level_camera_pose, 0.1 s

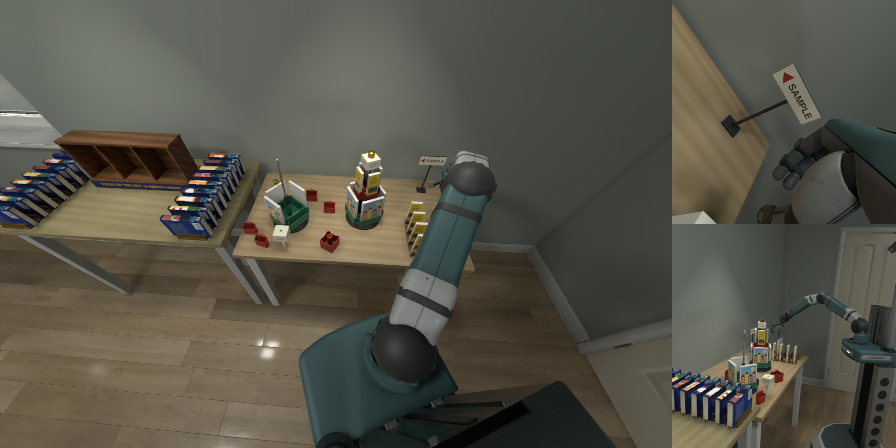R 491 665 757, 34 94 5, 13 -9 99, 27, tips 15 26 124, 21 68 125, 4 68 125. Base. Head -19 50. Camera 873, 0 77 64, 100 0 0
R623666439534594505513491599027t500500500i500500500m500500500 B500500500 E500500

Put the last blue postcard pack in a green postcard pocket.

R626669431541591503508493599027
